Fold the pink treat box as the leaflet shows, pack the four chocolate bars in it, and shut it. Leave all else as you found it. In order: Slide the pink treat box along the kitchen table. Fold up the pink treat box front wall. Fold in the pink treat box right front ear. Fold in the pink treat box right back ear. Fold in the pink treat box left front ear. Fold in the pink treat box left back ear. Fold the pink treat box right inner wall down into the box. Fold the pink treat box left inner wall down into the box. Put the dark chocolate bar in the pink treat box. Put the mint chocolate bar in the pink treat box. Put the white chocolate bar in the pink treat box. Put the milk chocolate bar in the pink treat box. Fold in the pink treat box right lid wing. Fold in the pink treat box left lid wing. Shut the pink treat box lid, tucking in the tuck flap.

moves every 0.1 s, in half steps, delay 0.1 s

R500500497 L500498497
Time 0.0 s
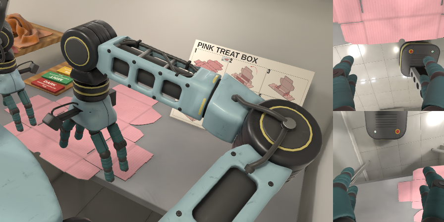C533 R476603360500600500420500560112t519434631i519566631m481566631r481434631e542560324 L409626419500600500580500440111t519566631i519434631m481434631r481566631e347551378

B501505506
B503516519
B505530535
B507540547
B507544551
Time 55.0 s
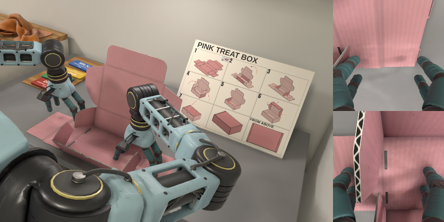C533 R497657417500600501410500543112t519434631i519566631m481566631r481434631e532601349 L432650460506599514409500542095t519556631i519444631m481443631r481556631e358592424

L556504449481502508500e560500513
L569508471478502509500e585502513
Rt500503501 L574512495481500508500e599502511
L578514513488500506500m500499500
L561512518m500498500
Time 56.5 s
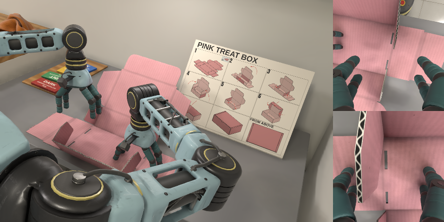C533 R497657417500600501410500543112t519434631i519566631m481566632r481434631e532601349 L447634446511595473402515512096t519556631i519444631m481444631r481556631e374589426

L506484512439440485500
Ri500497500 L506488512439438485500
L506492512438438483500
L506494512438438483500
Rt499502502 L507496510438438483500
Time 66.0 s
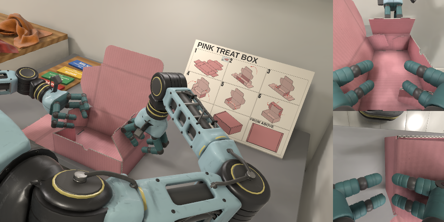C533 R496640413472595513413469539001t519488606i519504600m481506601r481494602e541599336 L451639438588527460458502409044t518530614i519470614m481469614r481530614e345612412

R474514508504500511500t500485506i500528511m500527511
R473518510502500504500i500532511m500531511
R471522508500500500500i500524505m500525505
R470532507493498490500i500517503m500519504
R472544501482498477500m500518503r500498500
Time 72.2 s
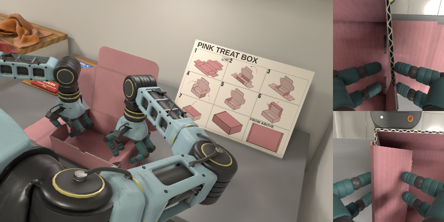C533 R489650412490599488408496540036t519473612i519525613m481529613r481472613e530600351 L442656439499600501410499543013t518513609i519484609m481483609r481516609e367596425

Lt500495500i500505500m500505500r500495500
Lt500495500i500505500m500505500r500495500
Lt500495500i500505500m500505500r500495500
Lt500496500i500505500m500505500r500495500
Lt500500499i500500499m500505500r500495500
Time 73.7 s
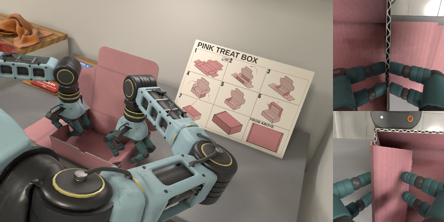C533 R489650412490599488408496540036t519473612i519525613m481529613r481472613e530600351 L442655439499600500410499543000t518505609i519491609m481492609r481507609e367596425

hold
R500496497t500502499r500505498
R500494497t500501500m500497499r500502499 L498498499
R498492499t500500501i500501501m500501501r500499501 L498500499
R498492499t500497503i500504504m500505504r500496504 L498504499
R498492499t500498502i500503503r500496503 L500506497
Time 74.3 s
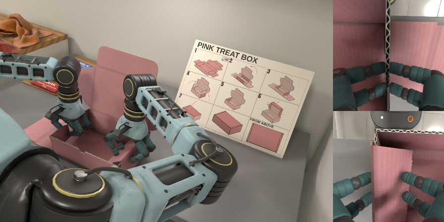C533 R489649412490599488408496540040t519471614i519527615m481531615r481469615e530600351 L442656439499600500410499543000t518505609i519491609m481492608r481507608e367596425

L500510497
Rr500499500 L500514497
L498516499
Rr500501500 L498518499
L498518499
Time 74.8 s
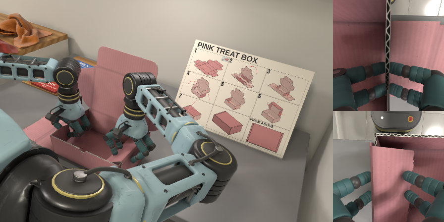C533 R488649412491599488408496540042t519470614i519528616m481534617r481468616e530599352 L442656439500600501410499543000t518505609i519491609m481493607r481507607e367597425

hold
hold
hold
Lm500504499r500496498
hold
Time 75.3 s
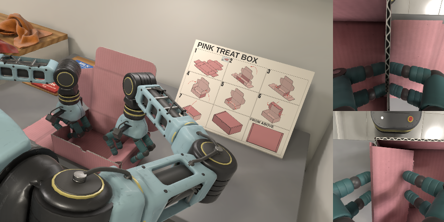C533 R488649412491599488408496540042t519470614i519528616m481534617r481468616e530600352 L442657439500600501410500543000t518505609i519491609m481493607r481507607e367597424

hold
L498512496
L498516496
L497518498
L495518496
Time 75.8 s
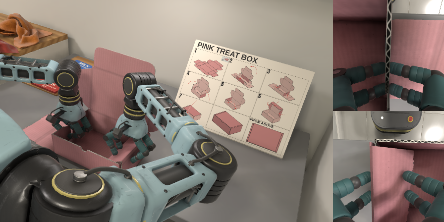C533 R488649412491599488408496540042t519470614i519528616m481534617r481468616e530600352 L442658439500600501410500543000t518505609i519491608m481492608r481507607e367598424

L495518496
Rt500499500 L496518495
hold
hold
hold
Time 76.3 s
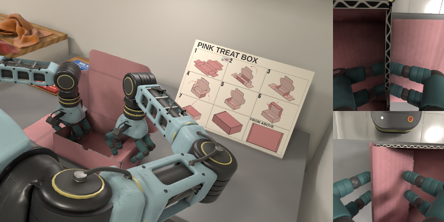C533 R488649412491599488408496540043t519470614i519528616m481534617r481468616e530599352 L442659439500600501410500543000t518505608i519492608m481492608r481507607e367598424

Rt500501500
hold
L497510498
hold
R501504496
R500508493502502501500
R500512490 Lm500505497r500496499
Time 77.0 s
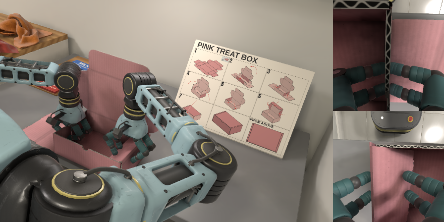C533 R489649411491599488409496540042t519470614i519528616m481534617r481468616e531600351 L442660439500600500410500543000t518505608i519492608m481492608r481507607e367598424

R500512490503504500500
R500512490
R501512488503504500500
R501514488
R501514488500502500500
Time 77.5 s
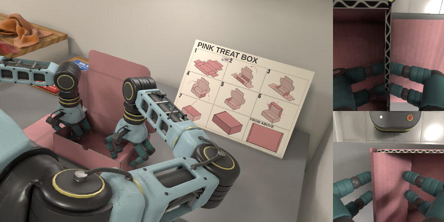C533 R489652410490599490410495542042t519470614i519529616m481534617r481468616e532601349 L442660439500600500410500543000t518505608i519492608m481492608r481507608e367598424

R500514490498502499500
R500514490495502496500
R500512490492500497500
R500512490491500496500
R500512490488498496500
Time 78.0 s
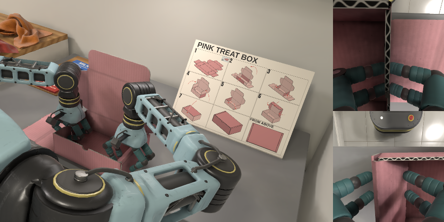C533 R489654408491599488410497543042t519470614i519529616m481534617r481468616e532602349 L442660439500600500410499543000t518505608i519492608m481492608r481507608e367598424

R500512490488498496500
R499512492488498496500
R500510493491498496500
hold
hold
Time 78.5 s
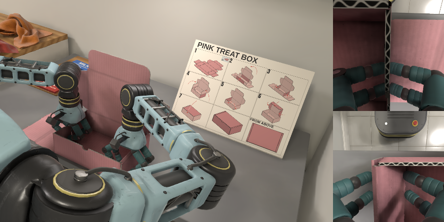C533 R489656406494598480409503542042t519470614i519529616m481534617r481468616e530603351 L442660439500600500410499543000t518505608i519492608m481492608r481507608e367598424

hold
R500504500t500502498i500503500m500496497r500503497
R500506500t500503497m500493495r500504496
R500508500t500503497m500499499r500504496
R500508500t500502497m500501501r500503497
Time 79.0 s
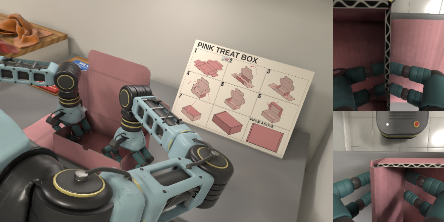C533 R489657406495598479409504542042t519473612i519531616m481531615r481472613e529603351 L442660439500600500410500543000t518505608i519492608m481492608r481507608e367598424

R500508500t500502497m500503502r500502497
R501508498t500502498r500502498
R504506498t500504499r500503498
R505506496t500505500r500504499
R506506495t500505500r500504499
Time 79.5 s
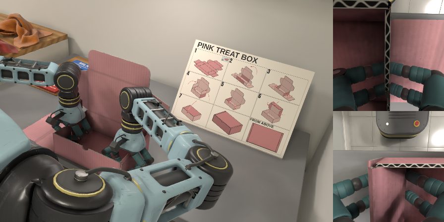C533 R489658406494598480409503542037t519478609i519532616m481533616r481476610e529603351 L442660439500600501410500543000t518505608i519492608m481492608r481507608e367598424

R508506496t500505500r500504499
R509506494t500505500r500505500
R509506494t500505500r500505500
R509506494t500505500r500505500
R509506494t500505500r500505500
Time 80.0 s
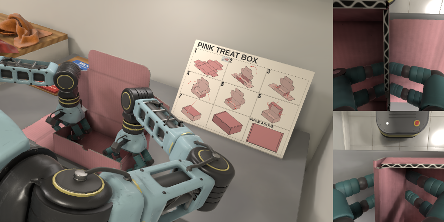C533 R490658406494598480409503542032t519485609i519533616m481534617r481482609e530603350 L442660439500600500410500543000t518505608i519492608m481492608r481507608e367598424

Rt500505500r500505500
Rt500499500r500505500
R506506495r500505500
Rr500505500
R506508495t500503498i500495499m500495499r500503498 Li500506498r500496498
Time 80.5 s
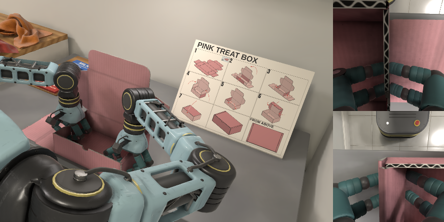C533 R490658406494598481409503542031t519485609i519533616m481534617r481488610e531603349 L442660439500600500410500543000t518505608i519492608m481492608r481507608e367598424

R505510496t500509494i500483494m500482494r500510492
R505514496t500514489i500473486m500471486r500516484
R505516496t500512490i500472484m500470484r500517483
R501516498t500510494i500480486m500480487r500516487
R498516499t500509496i500485487m500485488r500515490
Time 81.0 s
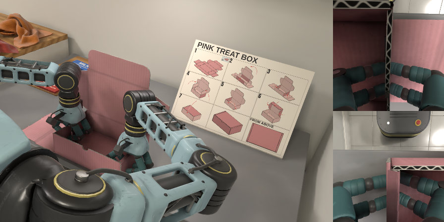C533 R492660405494598480409503542005t519495603i519517611m481517611r481495603e531604349 L442660439500600501410499543000t518505608i519491608m481492608r481507608e368598424

R497516500
Rm500488490r500512492
Rt500506498
Ri500486488m500486489
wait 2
R494516501t500503499i500492494m500492495r500506496
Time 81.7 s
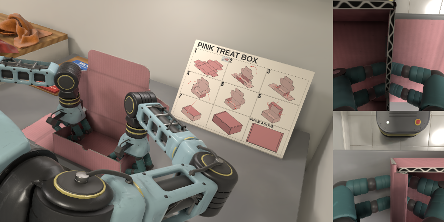C533 R492660405494598481409502542003t519498602i519517610m481517609r481498603e531604348 L442660439500600501410499543000t518505608i519491608m481492608r481507608e368598424

R493520502t500499500i500500501m500501500r500500501
R493526502t500498500i500502500m500502500r500498500
R493530502t500496500i500504499m500504500r500496500
R494532501i500503500
R494534501
Ri500499500m500504502
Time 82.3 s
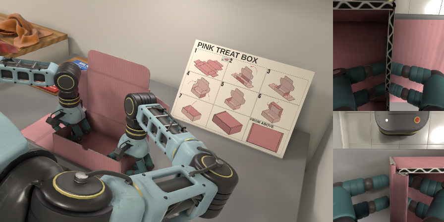C533 R492661406493599484410501543012t519493604i519521610m481519607r481494603e531605348 L442659439500600501410499543000t518505608i519491608m481492608r481507608e368598424

R494532498i500495500m500504503
hold
Rm500504503
Ri500497500m500505504
hold
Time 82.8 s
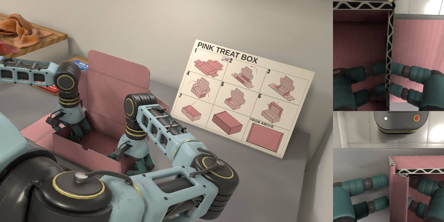C533 R492661406493599485410500543008t519493604i519517610m481519607r481493603e532605347 L442659439500600501410499543000t518505608i519491608m481492608r481507608e368598424

Rm500506504
Ri500497499m500506505
R494530495m500507505
R495520496m500507506
R495508496485496496500m500508506
R495498496485496494500i500497498
R495492496484494491500m500509506
